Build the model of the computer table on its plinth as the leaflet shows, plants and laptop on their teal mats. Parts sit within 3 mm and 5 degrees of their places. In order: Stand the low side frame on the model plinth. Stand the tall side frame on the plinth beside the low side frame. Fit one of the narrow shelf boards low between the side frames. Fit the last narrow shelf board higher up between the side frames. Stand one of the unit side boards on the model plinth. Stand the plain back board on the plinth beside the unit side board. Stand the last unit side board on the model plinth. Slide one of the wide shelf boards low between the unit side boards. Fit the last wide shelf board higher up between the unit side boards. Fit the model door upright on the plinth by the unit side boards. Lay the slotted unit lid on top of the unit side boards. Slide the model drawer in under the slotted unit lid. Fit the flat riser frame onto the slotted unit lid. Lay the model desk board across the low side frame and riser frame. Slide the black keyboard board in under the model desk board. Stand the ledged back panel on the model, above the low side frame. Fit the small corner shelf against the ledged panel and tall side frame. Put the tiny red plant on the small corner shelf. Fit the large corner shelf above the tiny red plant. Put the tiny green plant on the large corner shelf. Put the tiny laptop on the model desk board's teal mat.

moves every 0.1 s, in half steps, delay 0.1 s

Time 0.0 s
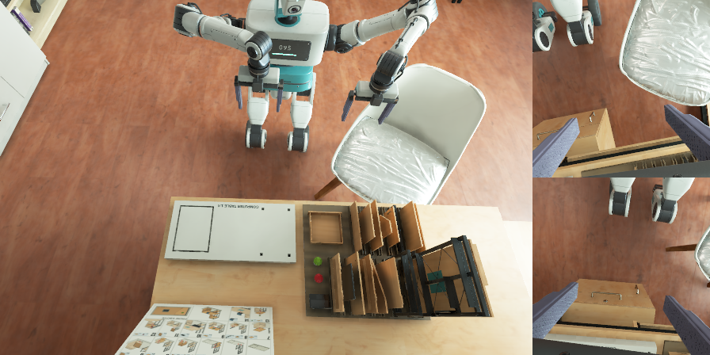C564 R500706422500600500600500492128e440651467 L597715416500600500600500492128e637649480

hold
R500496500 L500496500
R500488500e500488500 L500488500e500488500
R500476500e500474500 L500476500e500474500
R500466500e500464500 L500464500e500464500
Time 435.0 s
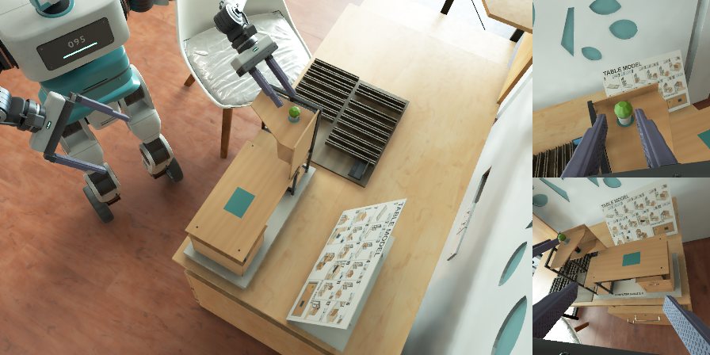C562 R419741399575566506458554428128e304734392 L526759450561550439431498428045e489749562

L561522577489484520519
L577532579487482521500
L579536579487480521500
L579544579491480518500
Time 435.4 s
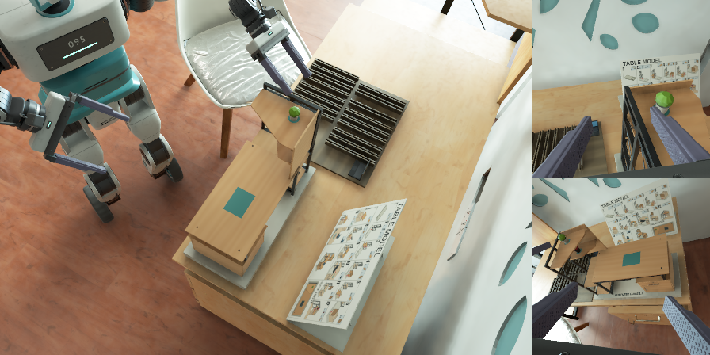C562 R420741399575566506458554428128e304734392 L535761465561554442439485422086e482744577

L575552577495484512500
L571564573500486504500
L569572571504486498500
L569576569506486496500e496504508
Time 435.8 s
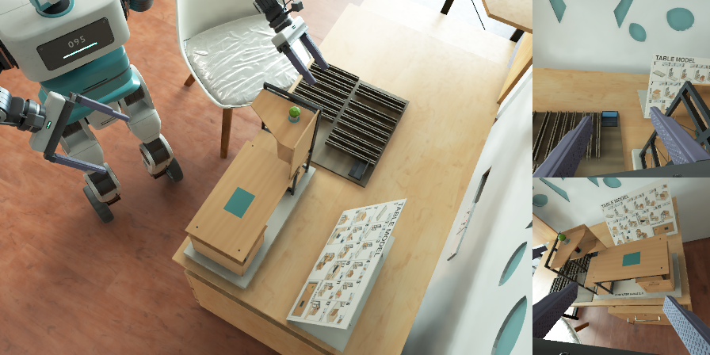C562 R420741399575566506458554428128e304734392 L553772482562557447452474416086e476740585

L567576569508488496500
L563572565508488496500
L555568560508488496500
L542552544506492496500
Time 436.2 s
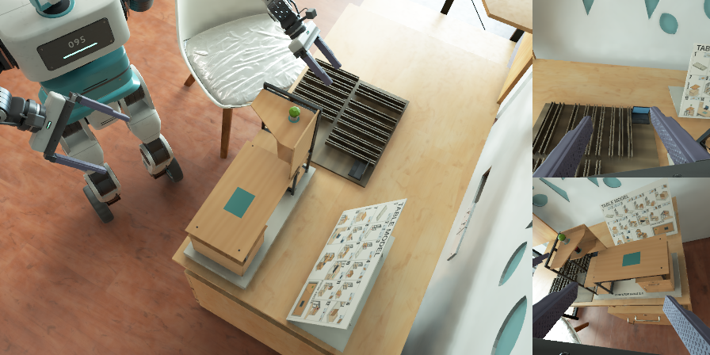C562 R420741399575566506458554428128e304734392 L568789498568558456460479411086e476741586

L529534529
L513516515502498498500
L504504504
L500500500500498500500
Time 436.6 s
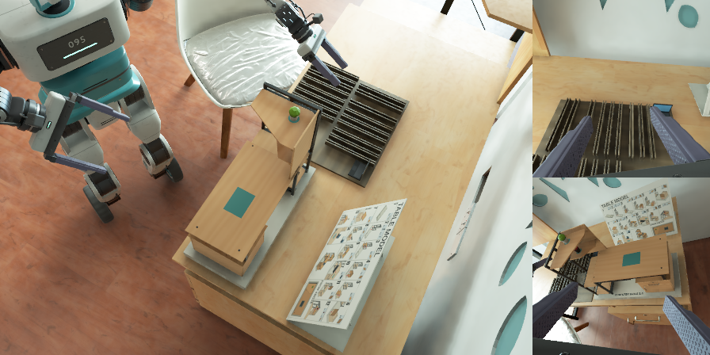C562 R420741399575566506458554428128e304734392 L576799507571558461464483408086e477742585

hold
hold
hold
B509500495
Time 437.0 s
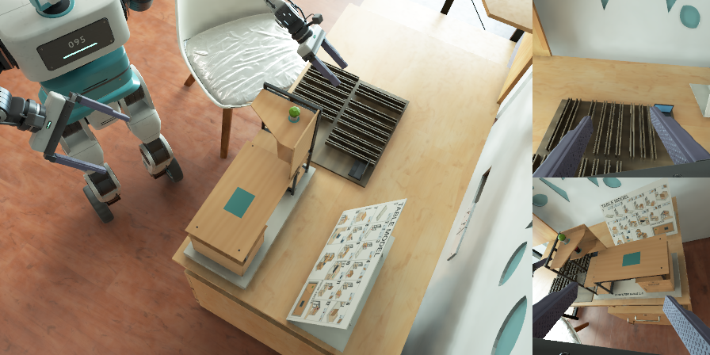C562 R420741399575566506458554428128e304734392 L576799507572558462465483408086e477742585

B524500488
B539499480
B548499475
R500502496 L500500496 B550499474
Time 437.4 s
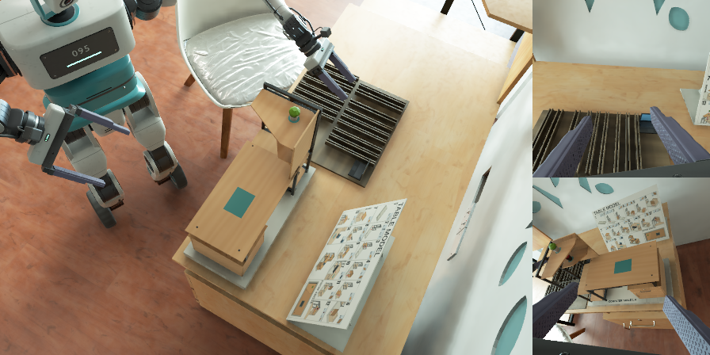C562 R421741387575566502454554429128e306734386 L583799487570558458460483410086e485742573

L500498500 B545499477
B534499483
L500498504 B518500490
hold
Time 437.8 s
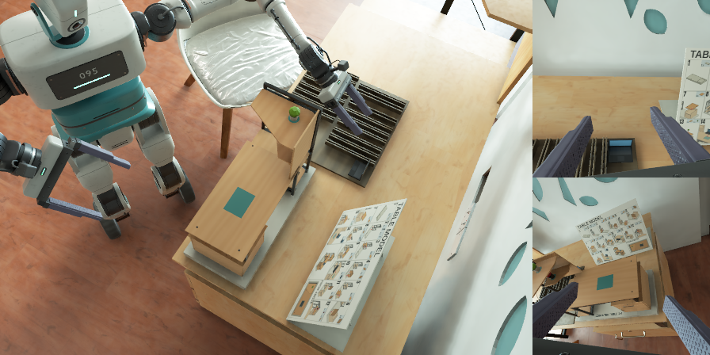C562 R423741367575566498450554433128e308734374 L591800457567559455455484412086e500742547

hold
R500498504
hold
hold
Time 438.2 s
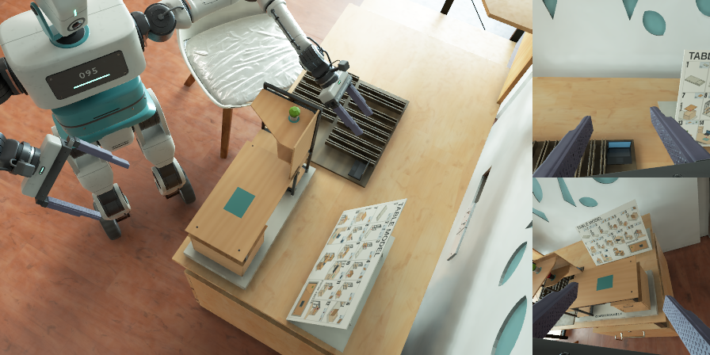C562 R423741368575566498450554433128e308734373 L590799458567558454455483412086e500742546

hold
hold
L498518498502500498500
L498542498502500496500
L496568496504500494500
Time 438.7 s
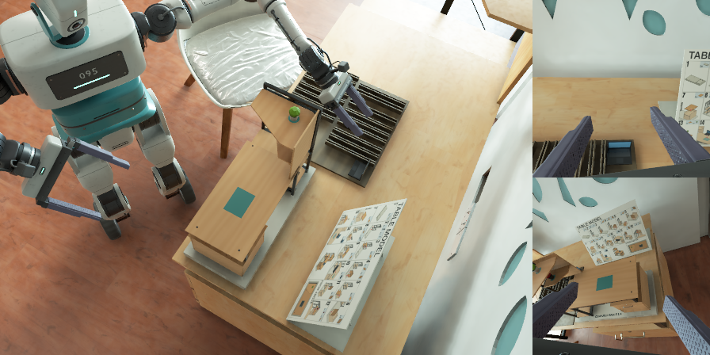C562 R423741368575566498450554433128e308734373 L591799457567558454455484412086e501742546

L496590496506500490500
L494604496507502488500
L492610496507502488500
L494606496507502486500
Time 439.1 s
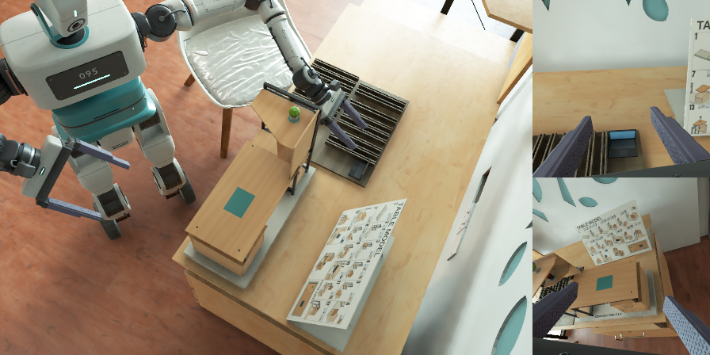C562 R423741368575566498450554433128e308734373 L589820456571555456453491412086e504747540

L494596494505504486500
L494572496502504490500
L496546498502502494500
L498522500
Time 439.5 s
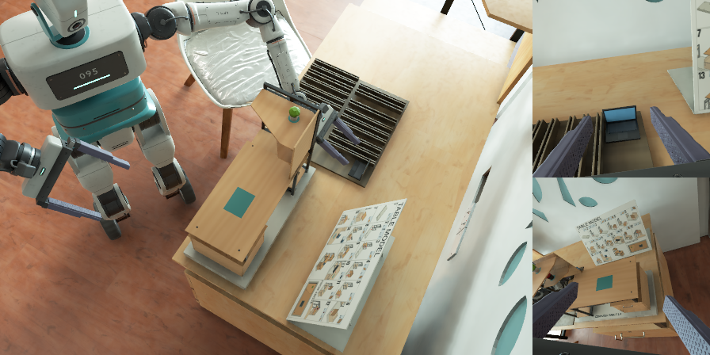C562 R423741368575566498450554433128e308734373 L588841455575551456450499413086e506757532

hold
hold
hold
L510506496
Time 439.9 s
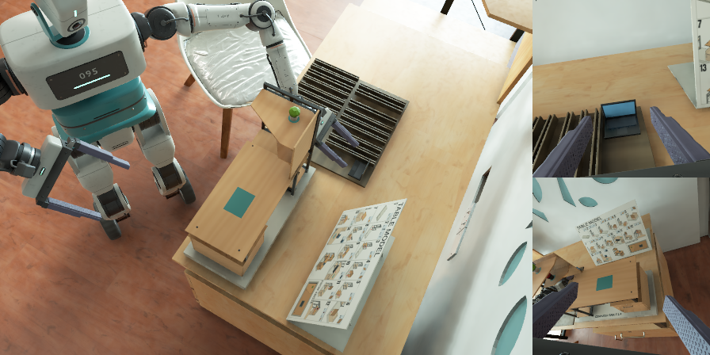C562 R423741368575566498450554433128e308734373 L588843455575550457450500413086e506759531

L522514491
L535522485
L543526482
L543526478
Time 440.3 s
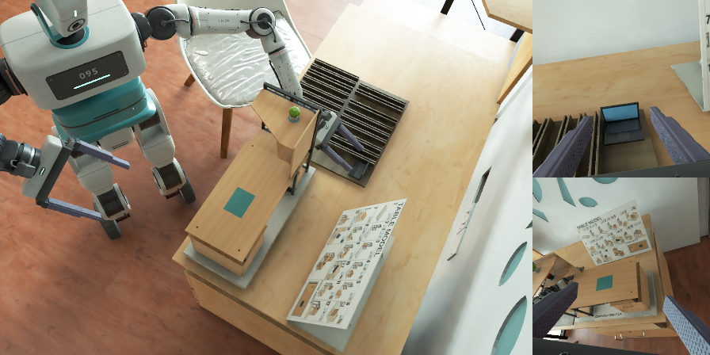C562 R423741368575566498450554433128e308734373 L594847453575550457450500413086e506763527

L539526478
L531522483
L525518487
L516512491
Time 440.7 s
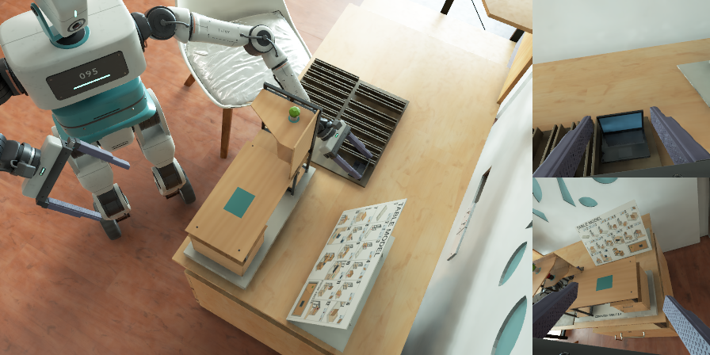C562 R423741368575566498450554433128e308734373 L602852448575550456450500413086e506772517

L508508494502500500500
hold
hold
hold
L502498500500500500497
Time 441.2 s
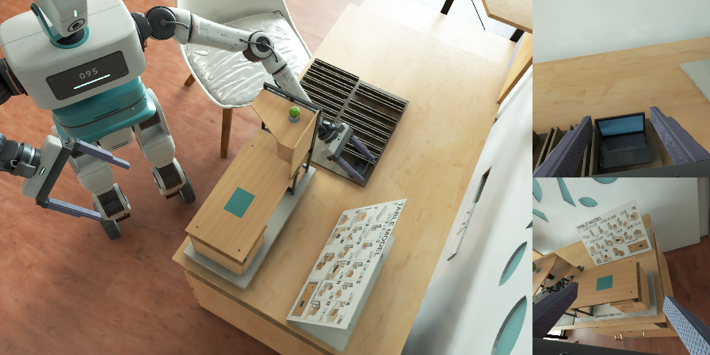C562 R423741368575566498450554433128e308734373 L603854447575551457450500413086e505775513

hold
L500500500
hold
L500500500500500500497
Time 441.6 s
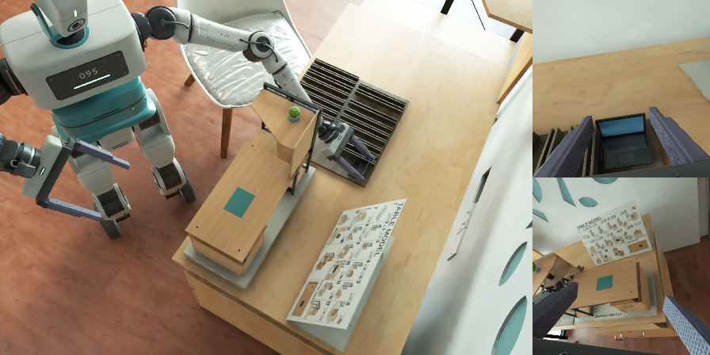C562 R423741368575566498450554433128e308734373 L604854447575551457450500413083e506774513

L500500500
L500500500500500500497
hold
L500500500500500500497
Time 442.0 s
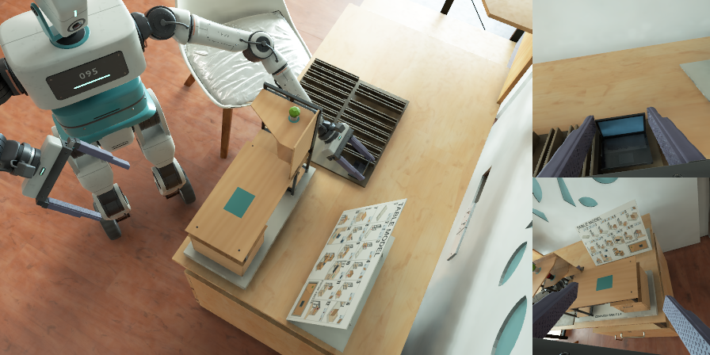C562 R423741368575566498450554433128e308734373 L604854447575551457450500413077e506774513

hold
L500500500500500500497
hold
L500500500500500500497
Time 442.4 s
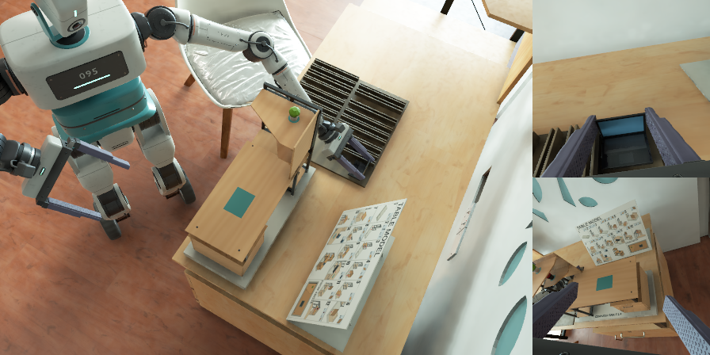C562 R423741368575566498450554433128e308734373 L604854447575551457450500413070e506774513

hold
L500500500500500500497
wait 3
L500466498
L500432498
L502418504
L500428502500500500500
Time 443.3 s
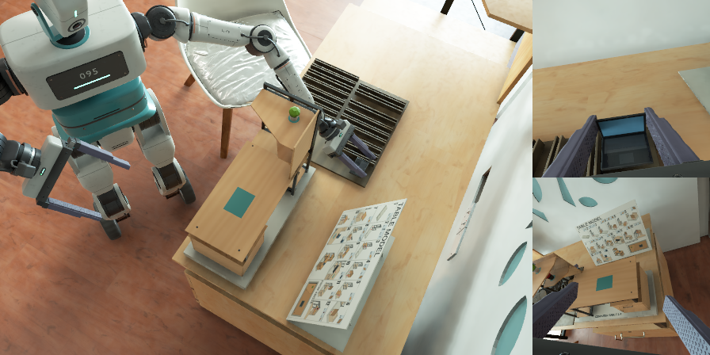C562 R423741368575566498450554433128e308734373 L604848447575550457450500413070e508768516

L500458502
hold
L500498498
L500498498
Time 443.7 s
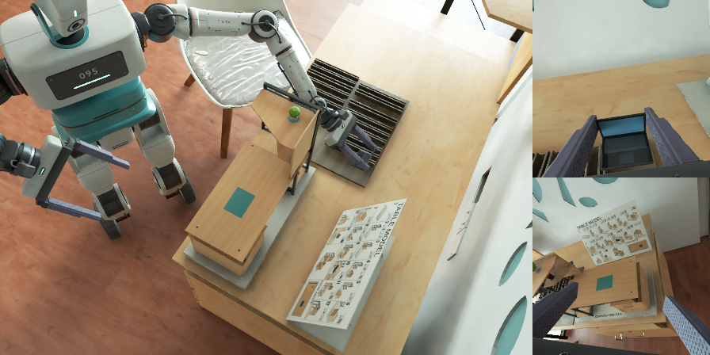C562 R423741368575566498450554433128e308734373 L604836448575550457450500413070e509760520

hold
B499500501
B491500507
B477500519
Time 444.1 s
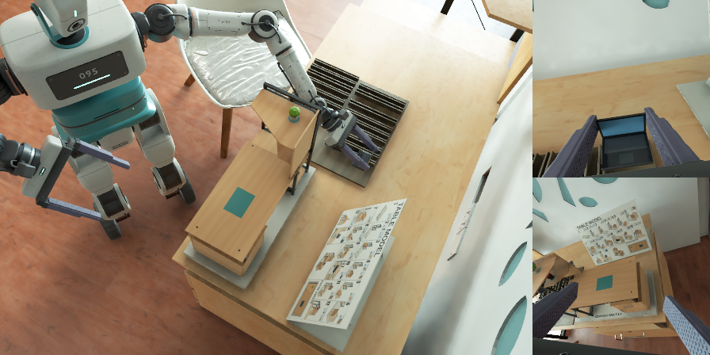C562 R423741368575566498450554433128e308734373 L604836447575550457450500413070e509760521

B462499531
R500496508 L500496508 B452498539
L500498506 B447498543
R500500500 B448498543
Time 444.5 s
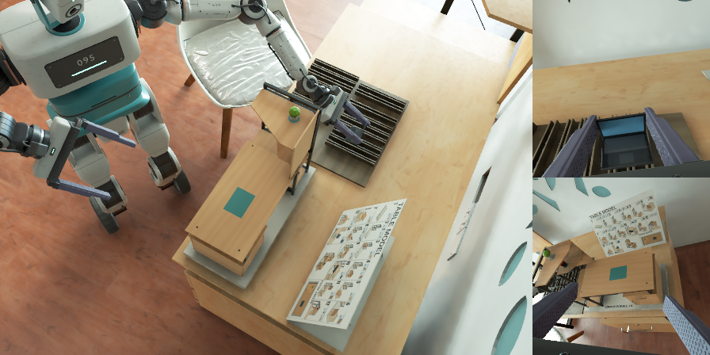C562 R426741385575566504456554429128e310734380 L598836480578550464458500409070e498760545

B454498538
B466499528
L500500496 B481500516
R500504492 L500502492
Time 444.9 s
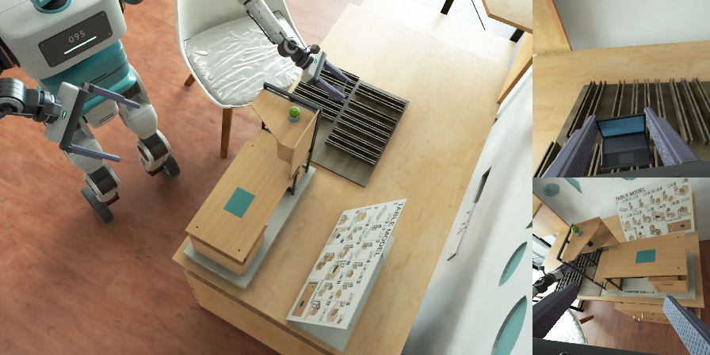C562 R426740410574566513464554424128e312734391 L587836524582550473468500405070e479760576

hold
hold
hold
L500500502
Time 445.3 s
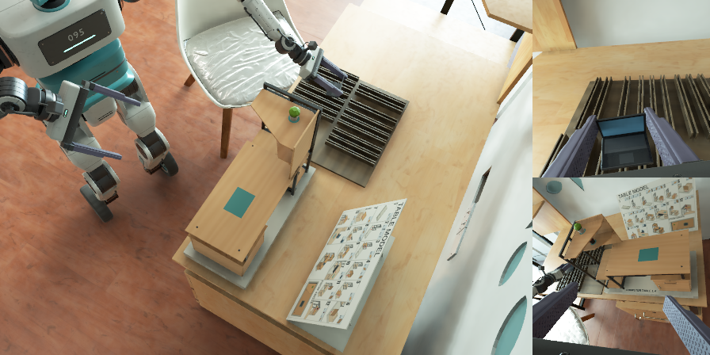C562 R426741410574566513465554424128e312734391 L586836526582550474469500405070e478760578

hold
hold
hold
L482494491
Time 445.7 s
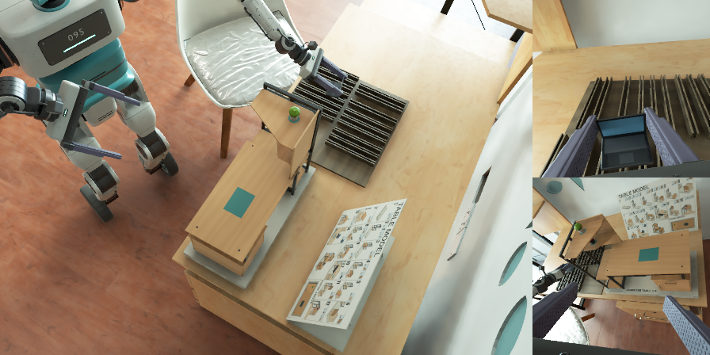C562 R426741410574566514465554424128e312734392 L586836526582550474469500405070e478760578

L459490480500502500500
L433482467
L412476456500502498500
L398472448500504498500
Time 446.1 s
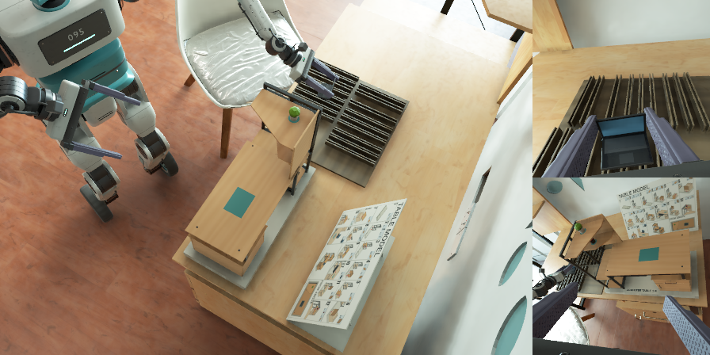C562 R426741411574566514465554424128e312734392 L574833521582550473469500405070e476757582

L390472445
L388472443500504500500
L388472443500506500500
L388472443498506498500
